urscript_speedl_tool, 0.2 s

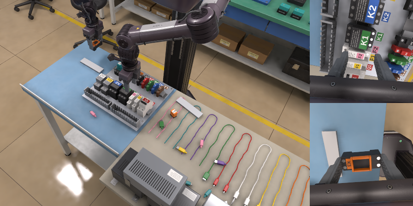R -288 920 1102, 1 100 -1, 51 0 86, 71. L -76 884 768, 0 100 0, 46 0 89, 50. Base. Camera 1813, 3 80 60, 100 -4 0

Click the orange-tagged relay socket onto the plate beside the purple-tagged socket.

speedl(in_tool([-0.124, -0.056, -0.095, -0.01, 0.00, -1.38]), a=5) # right
rq_move(114) # right
speedl(in_tool([-0.225, 0.024, -0.005, 0.01, 0.00, -1.08]), a=5) # left
rq_move(138) # left
set_base([0.000, 0.000, 0.00])
